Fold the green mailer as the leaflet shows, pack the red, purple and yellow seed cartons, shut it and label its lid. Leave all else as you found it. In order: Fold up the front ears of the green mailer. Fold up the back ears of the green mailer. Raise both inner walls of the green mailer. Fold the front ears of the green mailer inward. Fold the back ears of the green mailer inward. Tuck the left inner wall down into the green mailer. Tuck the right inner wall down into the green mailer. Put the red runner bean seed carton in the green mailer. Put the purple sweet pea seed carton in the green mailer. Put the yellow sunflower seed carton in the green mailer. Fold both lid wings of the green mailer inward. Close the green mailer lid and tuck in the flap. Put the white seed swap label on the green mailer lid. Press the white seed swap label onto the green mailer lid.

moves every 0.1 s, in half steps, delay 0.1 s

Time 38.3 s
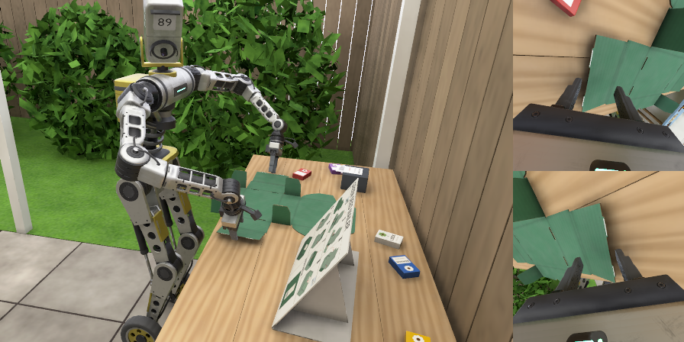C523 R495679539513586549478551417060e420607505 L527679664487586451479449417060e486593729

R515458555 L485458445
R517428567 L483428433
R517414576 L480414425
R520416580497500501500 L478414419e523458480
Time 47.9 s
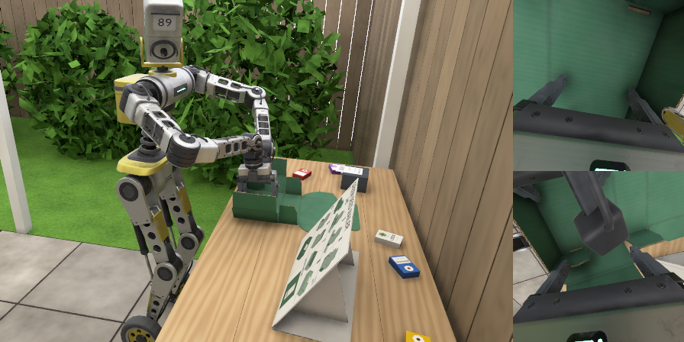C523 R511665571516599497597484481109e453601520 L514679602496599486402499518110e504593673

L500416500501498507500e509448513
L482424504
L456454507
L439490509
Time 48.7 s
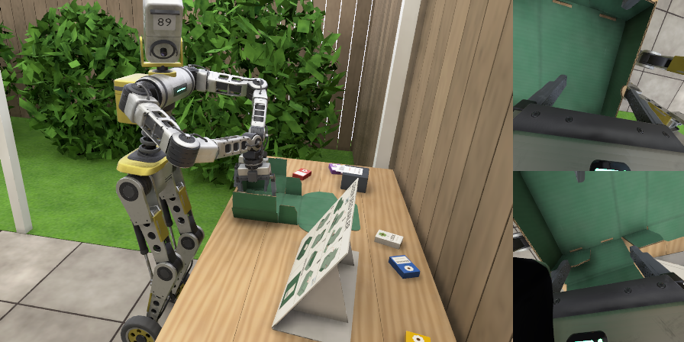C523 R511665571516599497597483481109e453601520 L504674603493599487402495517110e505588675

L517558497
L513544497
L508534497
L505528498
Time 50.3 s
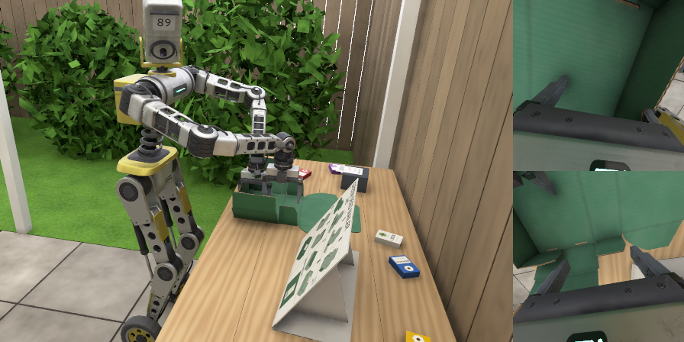C523 R535663564501600500599499483110e469599539 L507685603498599486401500517104e504595672

R517564502
R504548500
hold
hold
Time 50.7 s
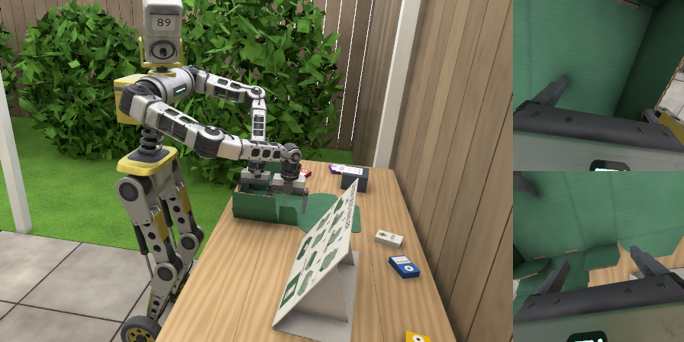C523 R537672564501600500599499483110e470602543 L507685603498599486401500517104e504595672

hold
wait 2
R504506497
R505506498
hold
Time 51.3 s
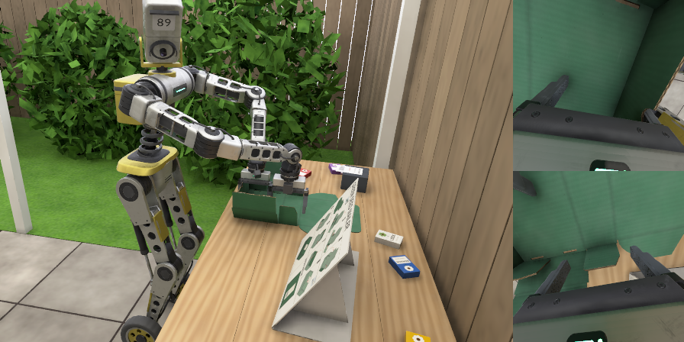C523 R537672564501600500598499483110e470602544 L507685603498599486401500517104e504595672

hold
hold
R501520494499502502500
R501534489499504502500
R500534491
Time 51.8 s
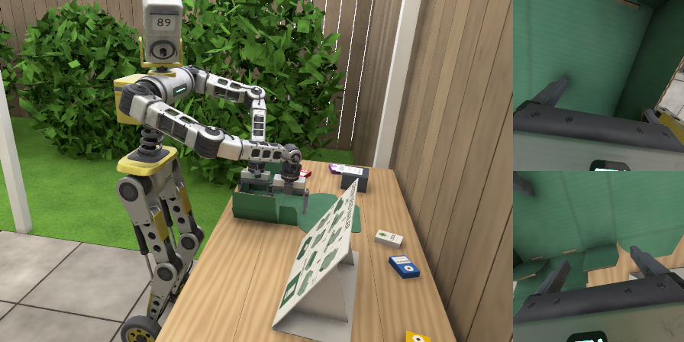C523 R537674563500600499598500482110e470604545 L507685603498599486401500517104e504595672

R501522498
R493512501
R486504502
R487500500e493494478
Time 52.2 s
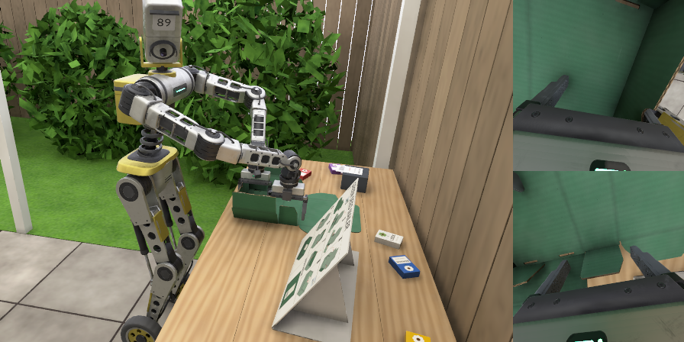C523 R536678563500600499598499481110e468605543 L507685603498599486401500517104e504595672

R488498501501500503500
R489490504503500504500
R487480503502500505500
R483474503502500510500
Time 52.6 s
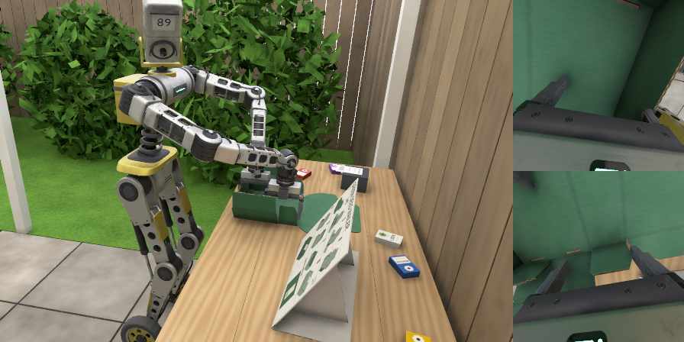C523 R533676564499600500598501481110e467604540 L507685603498599486401500517104e504595672

R477474506503500513500
R469474509502500514500
R461474511503500517500
R451478513503500520500
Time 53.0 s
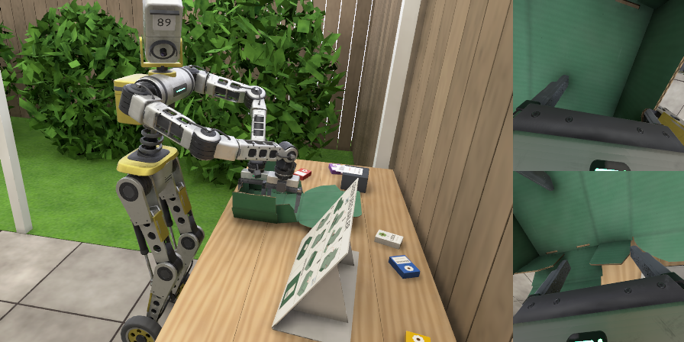C523 R528668565493600501598507481110e467601537 L507685603498599486401500517104e504595672

R444486514503500520500
R440498517
R437512517
R439524514
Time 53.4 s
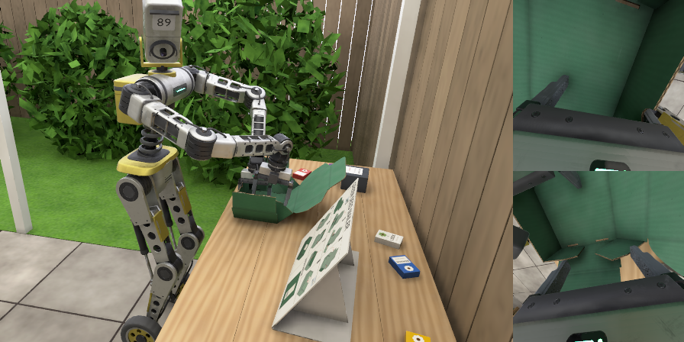C523 R518663568487599502597514481110e463601530 L507685603498599486401500517104e504595672

R443534511e478512478
R461534507502500505500
R481530502501500498487
R499530497498500495500
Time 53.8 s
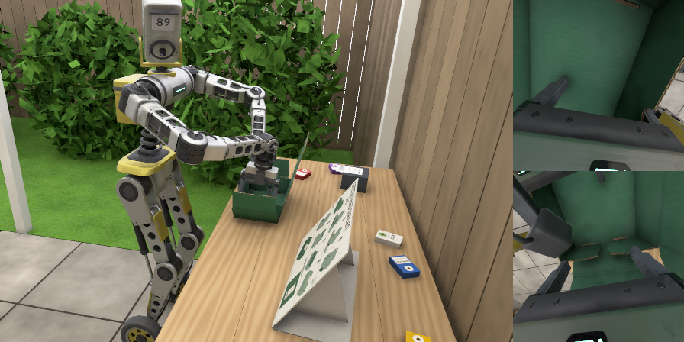C523 R508665570489599502598511481109e458602525 L507685603498599486401500517104e504595672

R508526497497498492487
R512526495498498490500
R513522496500500491494
R509522496
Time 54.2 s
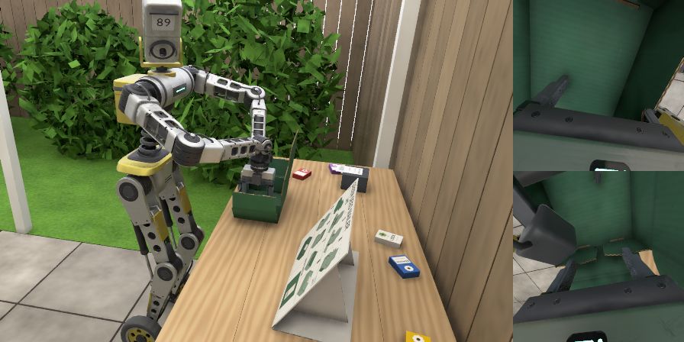C523 R510668570500600500598500481076e456603524 L507685603498599486401501517104e504595672

R506520496501500503492
hold
hold
hold
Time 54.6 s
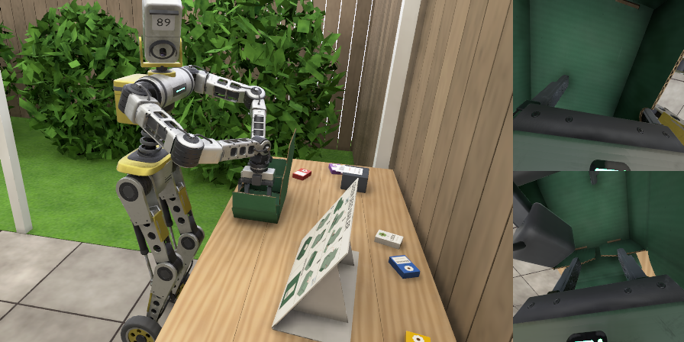C523 R510668570501600500598499481068e456603524 L507685603498599486401500517103e504595672

R504518497501500503505
hold
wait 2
L495516502501502512506
L495506502
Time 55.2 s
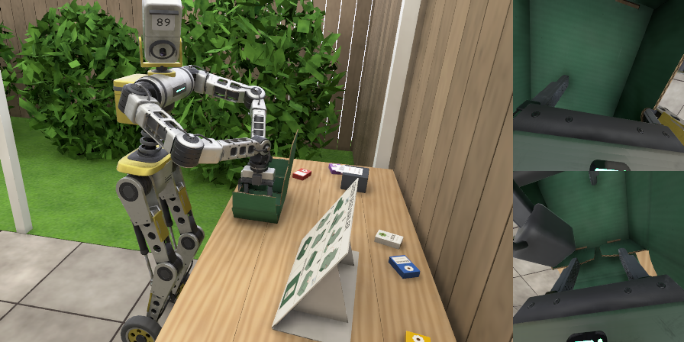C523 R510668570501600500598499481072e456603523 L507685603498599486401500517104e504595672

L490492502
L487474503503500508500
L493442501e508460511
L499416502e510444516
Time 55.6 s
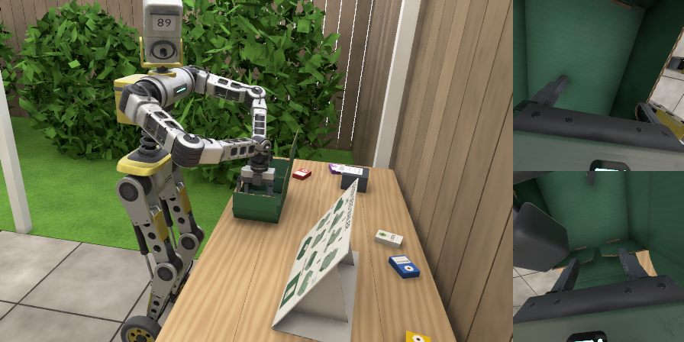C523 R511668570501600500598499481072e456603523 L506680603494599487402496518110e505591674

L507396508e509436527
L511388523499496502500e506434546
Re500508504 L519396550497474505500e500440576
L531414576495450511460e490452605
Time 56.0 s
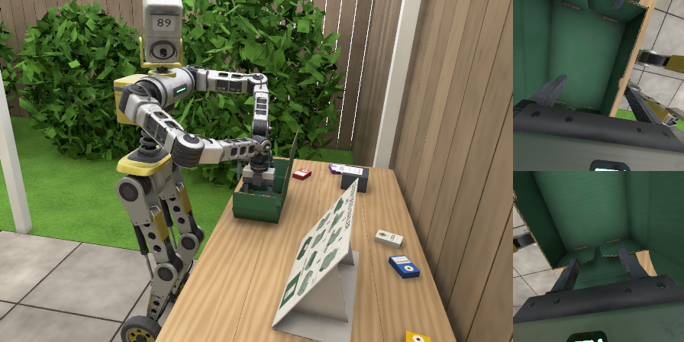C523 R511668570501600500598499481072e456603523 L507657607494599486401496514110e506577685

L539436596492432516460e478466619
L541452604490420520460
L542472611491414522460
L543492614491412527467
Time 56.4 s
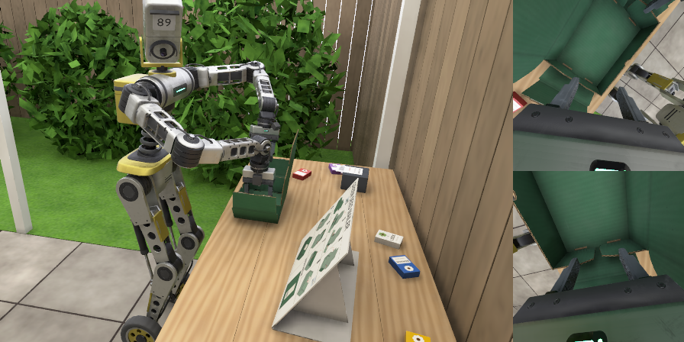C523 R511668570501600500598499481072e456603523 L515643628493597475409483462053e498573712

L544518612492414529500
L543536609492420529500e445520577
L541544601492428529500
L537544591494438526500
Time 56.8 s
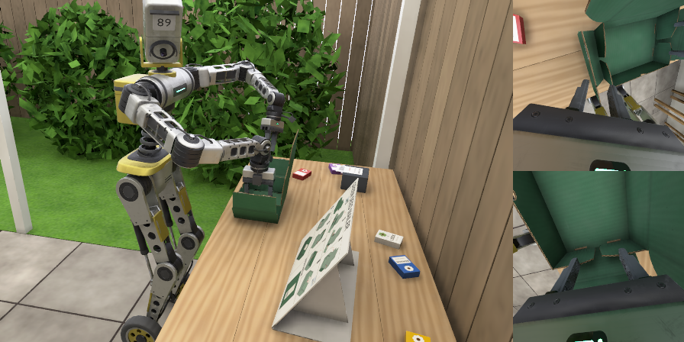C523 R511668570501600500598499481072e456603523 L524647653492593463455463419035e486577730

L530538574497460519500
L522526554500482509500
L513514527501494503500
hold
